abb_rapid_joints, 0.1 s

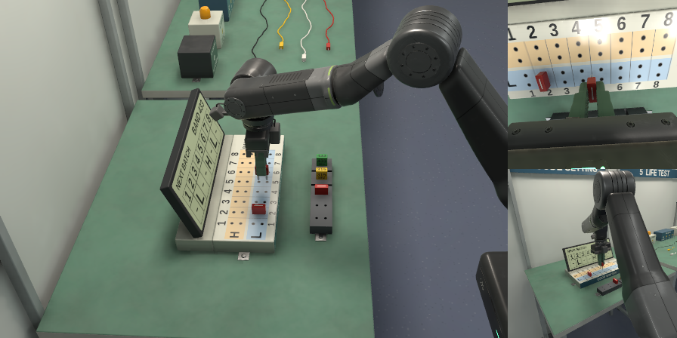R joints 20 51 58 0 72 -18, 626 -280 93, 0 0 -100, -5 -100 0, 11. Torso joints 385. Base. Camera 544 747 947, 7 -77 -64, -100 -4 -7
MoveAbsJ [20.3,50.6,57.5,-0.1,72.0,-17.5], vmax, fine, tool0;
g_MoveTo 10.7;
Set_torso [385.4];
Set_base [0.0,0.0,0.0];

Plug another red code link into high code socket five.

MoveAbsJ [20.5,56.1,48.4,-0.1,75.2,-17.7], vmax, fine, tool0;
g_MoveTo 0.0;
